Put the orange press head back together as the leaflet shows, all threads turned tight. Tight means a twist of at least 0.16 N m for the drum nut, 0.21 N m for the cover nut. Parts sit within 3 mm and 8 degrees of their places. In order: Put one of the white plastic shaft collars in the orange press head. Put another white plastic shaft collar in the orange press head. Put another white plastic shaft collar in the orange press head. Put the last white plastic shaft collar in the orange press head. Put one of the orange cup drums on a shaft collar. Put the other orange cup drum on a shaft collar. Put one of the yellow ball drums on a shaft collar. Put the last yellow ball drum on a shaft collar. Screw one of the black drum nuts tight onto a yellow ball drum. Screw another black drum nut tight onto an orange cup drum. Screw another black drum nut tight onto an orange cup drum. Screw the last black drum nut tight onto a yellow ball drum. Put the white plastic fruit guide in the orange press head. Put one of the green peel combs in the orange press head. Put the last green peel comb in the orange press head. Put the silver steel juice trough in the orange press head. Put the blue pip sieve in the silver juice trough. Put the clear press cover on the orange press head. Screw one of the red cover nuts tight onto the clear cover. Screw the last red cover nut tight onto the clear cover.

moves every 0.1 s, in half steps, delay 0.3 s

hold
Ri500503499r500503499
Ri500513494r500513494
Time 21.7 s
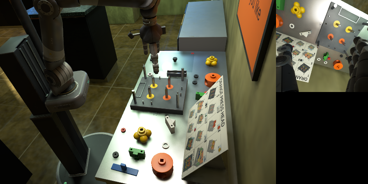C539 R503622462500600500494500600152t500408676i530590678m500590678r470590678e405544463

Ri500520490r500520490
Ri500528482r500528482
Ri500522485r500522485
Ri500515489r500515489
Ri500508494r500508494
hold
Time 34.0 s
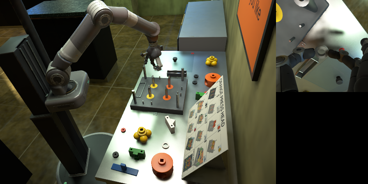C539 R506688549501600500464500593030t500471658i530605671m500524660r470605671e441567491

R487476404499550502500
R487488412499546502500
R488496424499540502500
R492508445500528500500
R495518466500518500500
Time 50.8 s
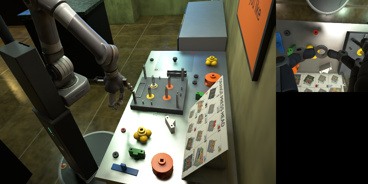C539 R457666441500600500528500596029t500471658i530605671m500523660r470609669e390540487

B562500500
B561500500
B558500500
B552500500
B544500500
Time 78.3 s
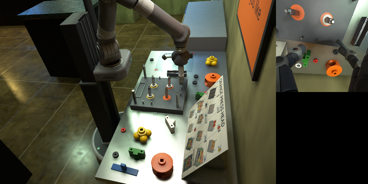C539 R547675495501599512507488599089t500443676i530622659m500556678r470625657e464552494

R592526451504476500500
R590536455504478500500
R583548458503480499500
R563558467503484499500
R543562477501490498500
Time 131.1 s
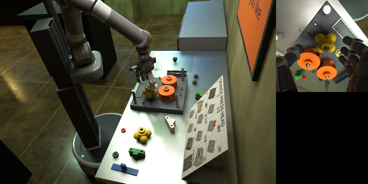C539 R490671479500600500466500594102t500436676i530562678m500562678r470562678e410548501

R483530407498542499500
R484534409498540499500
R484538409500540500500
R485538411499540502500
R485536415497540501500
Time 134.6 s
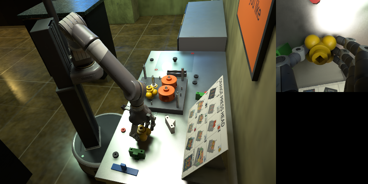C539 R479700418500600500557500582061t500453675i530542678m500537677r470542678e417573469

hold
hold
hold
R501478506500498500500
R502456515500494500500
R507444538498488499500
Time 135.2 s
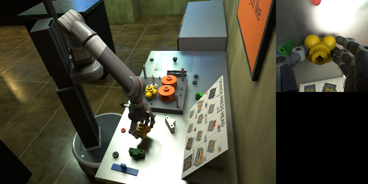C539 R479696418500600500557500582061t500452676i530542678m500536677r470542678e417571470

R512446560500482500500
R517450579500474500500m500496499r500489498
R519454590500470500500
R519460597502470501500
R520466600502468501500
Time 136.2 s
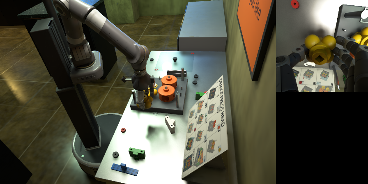C539 R487675455500600500517500598061t500452676i530542678m500536677r470542678e412552493

R522474601502468501500
R522476601502466501500
R522480601502466501500
R520484600502468501500
R519488597502470501500
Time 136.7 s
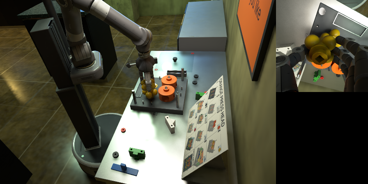C539 R493668483500600499485501599061t500452676i530542678m500536677r470542678e412546505

R519498587501472498500
R515508573501476498500e515504498
R511522547502484501500e520510487
R505530522502492501500e521512485
R504520509
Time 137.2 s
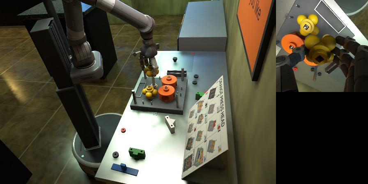C539 R499666510500600499457501590061t500452676i530542678m500536677r470542678e415545510

hold
R498498499
hold
hold
hold
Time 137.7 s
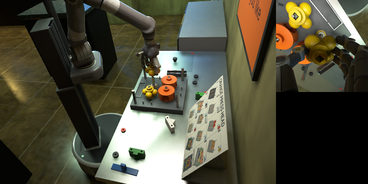C539 R500671515499600500452500588061t500452676i530542678m500536677r470542678e418547508

R498504499500498500500
R496510500
R497518501500498500500
R500522500
R500524500
R500524500
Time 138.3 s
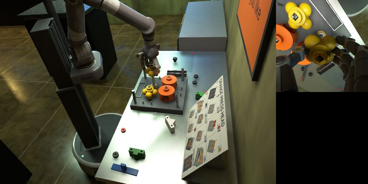C539 R499672515499600500451500587061t500452676i530542678m500536677r470542678e419548507

R500524500
R500526500
R499534502
R499542502
R500544500
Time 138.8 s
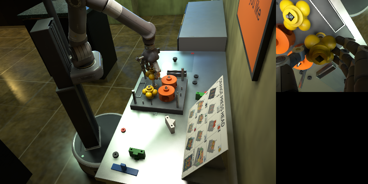C539 R499680514499600500451500587061t500452676i530542678m500536677r470542678e423550504

R502540501
R499530502
R499518502
R500508500
hold
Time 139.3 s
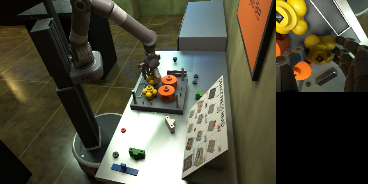C539 R499691515499600500451500587061t500452676i530542678m500536677r470542678e429555501

hold
Rt500513498i500492498r500492499
Rt500504500i500497500m500499500r500497500
Rt500499500i500501500m500501500r500501500
Rt500498500i500502500m500502500r500502500
Rt500497500i500503500m500504500r500503500
R500496500t500496500i500504500m500505500r500504500
R500484500t500488500i500512500m500516500r500512500
R500472500t500490500m500515501
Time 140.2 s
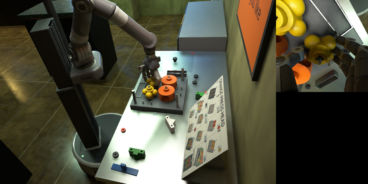C539 R499693515499600500451500587065t500450676i530544678m500538677r470544678e430555501

R500462500t500495500i500508500r500508500
R500458500
R500472500m500502500
R500490500t500501500
hold
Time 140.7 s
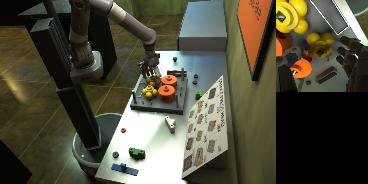C539 R499685515499600500450500587090t500441676i530555678m500554678r470555678e425552503

Rt500501500
R500496500t500504500i500496500m500496500r500496500
R500478500t500512500i500488500m500488500r500488500
R500454500t500512500
R499432502t500512500i500488500m500488500r500488500
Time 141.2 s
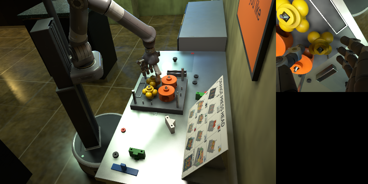C539 R499683515499600500451500587089t500442676i530555678m500555678r470555678e424551504

R499420509t500505500i500495500m500495500r500495500
R501428536500502500500t500505500i500495500m500496500r500495500
R501450567500504500500t500501500i500499500m500499500r500499500
R501490588499504502500t500506499i500497499m500497499r500497499e509496520
R502524598502504501500t500503500i500499500m500499500r500499500
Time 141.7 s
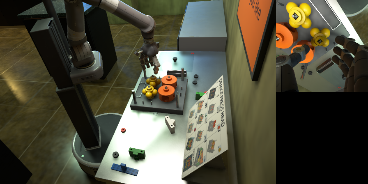C539 R499665518500600500451500587064t500454676i530541678m500541678r470541678e415545513

R503538601502506501500t500505499i500497499m500497499r500497499
R500538602500506500500t500500501i500500501m500500501r500500501
R502538603501504498500t500500501i500500501
R501538600501504498500t500499500i500501500m500501500r500501500
R501538600500506500500
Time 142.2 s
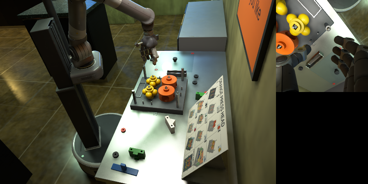C539 R500670545499600499456500590056t500459676i530539678m500539678r470538678e423546517

R502538603
R501538600501504498500
R500538599501506498500
R501536600503506499500
R503536601501504498500e554536541
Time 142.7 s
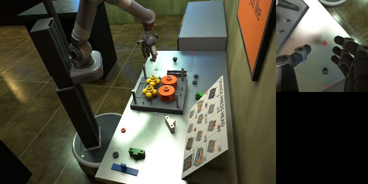C539 R500681573499600499460501592058t500458676i530539678m500539678r470539678e439552525

R502536598501504498500e553538547
R502536595501504498500
R501536585501504498500
R500536568501504498500
R500536542
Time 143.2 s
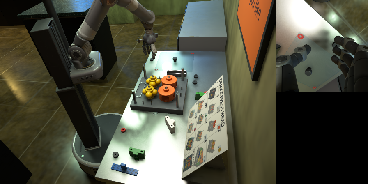C539 R501691601500600499464501593058t500458676i530539678m500539678r470539678e454562538

R500534519
R500520507503500499500
hold
R501500498
hold
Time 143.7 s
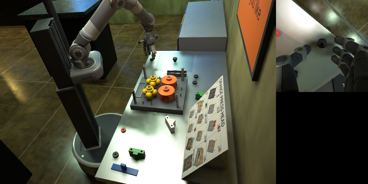C539 R501700612500600500466500594058t500458676i530539678m500539678r470539678e460569547

hold
hold
R498510499500494500500t500508500i500492500m500492500r500492500
R496522500500488500500t500512500i500488500m500488500r500489500
R497528498500490500500t500512500i500488500m500488500r500488500
R498528499500494500500t500512500i500489500m500489500r500489500
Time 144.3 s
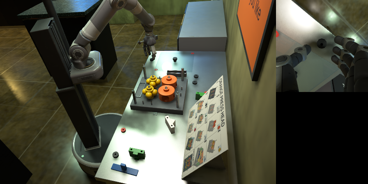C539 R501701612500600500466500594058t500458676i530539678m500539678r470539678e461570547

R498522499t500503500i500499500m500499500r500499500
R500516500t500502500i500498500m500498500r500498500
Rt500502500i500499500m500499500r500499500
Rt500507498i500496499m500496499r500496499
Rt500501500i500499500m500499500r500500501
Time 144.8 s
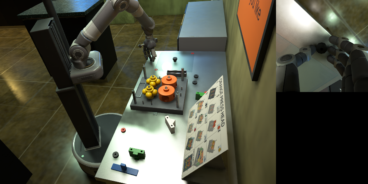C539 R501707612500600500460500592031t500472676i530526678m500526678r470526678e463573548

Rt500505499i500498500m500498500r500498500
Rt500507498i500496499m500495499r500497499
Rt500510497i500495499m500494498r500495498
R500492500t500508497
R500484500t500507498m500492498r500497500
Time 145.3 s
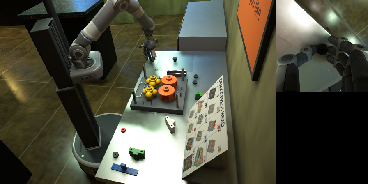C539 R501708612500600500460500592027t500475675i530524678m500525678r470525678e464573548

R500474500t500504499
R500468500
R500468500t500502500m500493499r500501500
R500476500t500501500i500501501m500494499
R500488500t500501500i500502501m500495499r500502501
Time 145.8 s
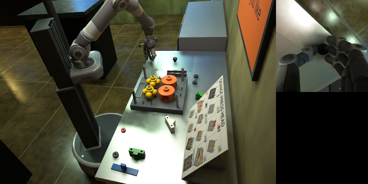C539 R501704612500600500460500591025t500478674i530520677m500526678r470520677e461570547

Rt500500501r500502501
R500500500i500502500m500496499r500502501
Rt500499500
R500498496m500497499
R507494481r500501500
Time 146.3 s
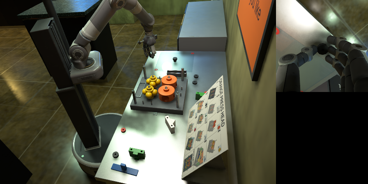C539 R501700612500600500460500592027t500475676i530521678m500525678r470522678e460569546

R514488462
R520482442t500502499
R523478429500502500500t500503499
R526474417t500504499i500499500m500497499r500499500e481484443
R524472409502502501500t500504499m500496499
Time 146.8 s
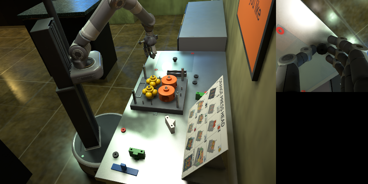C539 R503698606500600500460500592027t500474676i530522677m500524678r470523678e458566541

R520472404502502501500
R516470404500504500500
R513470404t500503499m500497499
R508470404500502500500t500502500
R504472403t500501500i500501500r500501500
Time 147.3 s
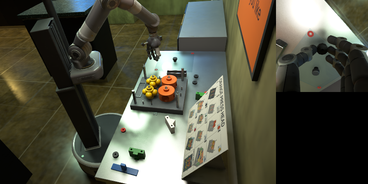C539 R509690581500600501461499592026t500475676i530522677m500525678r470522678e450561525

R499472403501502503500
R497470404501504503500
R494470404
R487470404500502500500
R482472404500502500500e449482473
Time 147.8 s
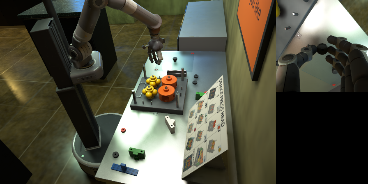C539 R510682554500600502464498593027t500475676i530522677m500525678r470523678e438555514

R480472407500502500500e451484476
R477476412500504500500e454484483
R475482423
R476488433
R481500451
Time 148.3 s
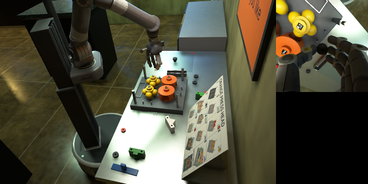C539 R506674528500600503466497594027t500475676i530522677m500525678r470523678e424549507

R488510466500502500500
R493510484
hold
R500498500499500502500
hold
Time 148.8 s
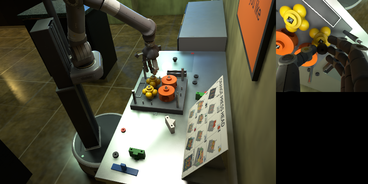C539 R500673513501600504467497594027t500475676i530522677m500525678r470523678e418548505

hold
R497506501
R494512501499500502500
R497516501
R500514500
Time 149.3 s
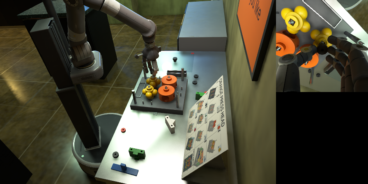C539 R500673513500600503467497594027t500475676i530522677m500525678r470523678e419548505

R500512500
R500510500
R500508500
R500504500500506500500
R500500500500544500500
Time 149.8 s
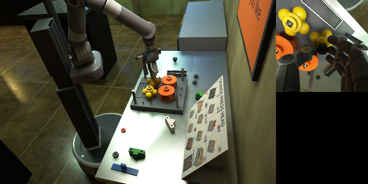C539 R500677513499600503467497594027t500475676i530522677m500525678r470523678e421550504

R499500502500582500500
R499500502498598499500
R497500501498600499500
R497500501500568500500t500502499
hold
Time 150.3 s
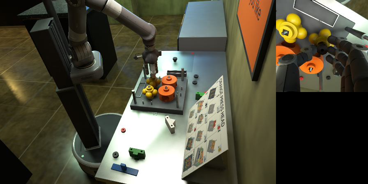C539 R500678513500600503509497600027t500474676i530522677m500524678r470523678e421548509

hold
R501502513499500502500m500498500
R501502524t500501500m500499500
R495502527499500502500t500501500m500501500
R490502531t500501499i500502500m500504500r500502500
